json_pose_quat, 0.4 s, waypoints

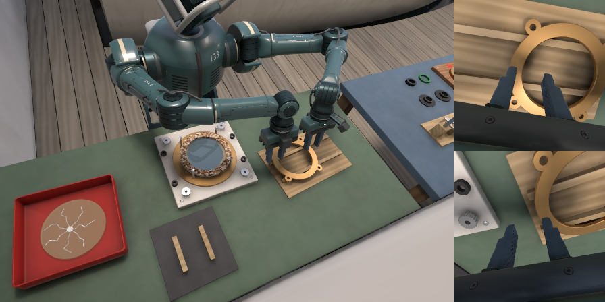R 470 150 930, 25 0 -97, 1 100 0, 35. L 467 302 927, 26 2 -97, 2 -100 -1, 35. Base. Camera 787 -248 1652, -45 30 -84, 39 91 11
{"right": {"position": [0.470, 0.150, 0.930], "rotation": [0.124, 0.003, 0.992, 0.001], "gripper": 0.035}, "left": {"position": [0.467, 0.302, 0.927], "rotation": [0.007, -0.991, -0.011, -0.131], "gripper": 0.035}, "base": [0.000, 0.000, 0.000]}

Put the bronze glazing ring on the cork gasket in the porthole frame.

{"right": {"position": [0.467, 0.171, 0.927], "rotation": [0.132, -0.002, 0.991, 0.006]}, "left": {"position": [0.467, 0.318, 0.925], "rotation": [0.004, -0.991, 0.002, -0.137]}}
